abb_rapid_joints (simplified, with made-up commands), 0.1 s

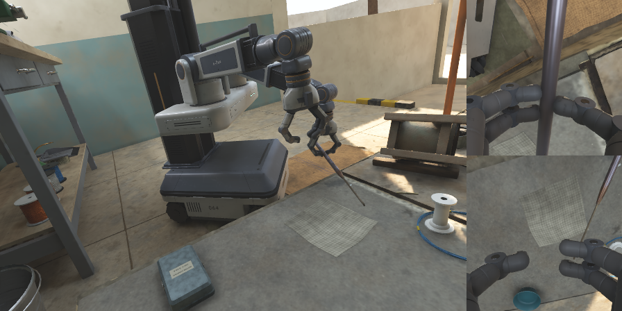R joints 35 93 19 2 -92 -69, 421 -417 284, 4 1 -100, 83 56 4, 29, tips 0 -23 130, 12 22 131, -12 22 130. L joints -32 72 112 4 -74 -134, 464 -106 96, -7 -3 -100, 96 27 -8, 9, tips 0 16 128, 12 -10 131, -12 -10 131. Torso joints 184. Camera 468 -1070 537, -34 86 -38, 94 30 -17
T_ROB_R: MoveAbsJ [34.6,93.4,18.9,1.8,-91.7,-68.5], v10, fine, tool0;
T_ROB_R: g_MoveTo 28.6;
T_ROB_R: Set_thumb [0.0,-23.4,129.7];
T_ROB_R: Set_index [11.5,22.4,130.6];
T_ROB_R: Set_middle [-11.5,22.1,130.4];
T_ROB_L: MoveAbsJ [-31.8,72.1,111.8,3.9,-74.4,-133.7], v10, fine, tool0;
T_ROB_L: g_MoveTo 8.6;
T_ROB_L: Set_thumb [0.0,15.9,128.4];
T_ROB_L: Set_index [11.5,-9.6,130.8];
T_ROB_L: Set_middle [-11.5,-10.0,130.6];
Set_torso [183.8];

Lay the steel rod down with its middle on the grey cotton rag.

T_ROB_R: MoveAbsJ [41.6,93.1,20.3,1.0,-92.1,-74.1], v400, fine, tool0;
T_ROB_R: g_MoveTo 28.7;
T_ROB_R: Set_thumb [0.0,-23.7,129.5];
T_ROB_R: Set_index [11.5,22.5,130.5];
T_ROB_R: Set_middle [-11.5,22.7,130.3];
T_ROB_L: MoveAbsJ [-36.9,72.6,146.1,3.3,-74.4,-130.3], v1500, fine, tool0;
T_ROB_L: g_MoveTo 0.0;
T_ROB_L: Set_thumb [0.0,2.5,119.7];
T_ROB_L: Set_index [11.5,-0.3,125.3];
T_ROB_L: Set_middle [-11.5,0.4,124.3];
